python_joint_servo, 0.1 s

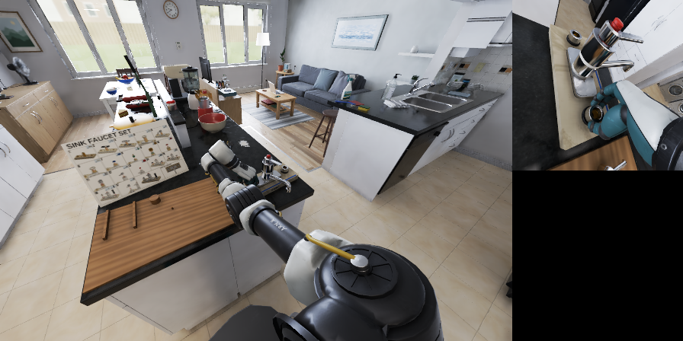R joints 58 11 31 -25 -111 122, 527 -434 56, 0 0 -100, -73 -68 0, 29, tips 13 22 124, 26 65 126, 6 66 125, -10 43 56, -22 42 51. Torso joints 419. Base. Head -42 38. Camera 58 -61 624, 58 -52 -63, -67 -74 0
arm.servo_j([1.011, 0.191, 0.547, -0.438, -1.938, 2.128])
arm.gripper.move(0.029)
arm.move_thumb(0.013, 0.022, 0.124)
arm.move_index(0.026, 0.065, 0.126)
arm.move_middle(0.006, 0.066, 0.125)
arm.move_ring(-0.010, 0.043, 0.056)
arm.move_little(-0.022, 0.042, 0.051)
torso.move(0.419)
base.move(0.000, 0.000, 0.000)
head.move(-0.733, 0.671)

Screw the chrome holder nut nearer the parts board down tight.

arm.servo_j([1.057, 0.191, 0.462, -0.422, -1.928, 2.189])
arm.gripper.move(0.014)
arm.move_thumb(0.021, 0.053, 0.114)
arm.move_index(0.022, 0.047, 0.119)
arm.move_middle(0.006, 0.051, 0.119)
arm.move_little(-0.021, 0.042, 0.051)
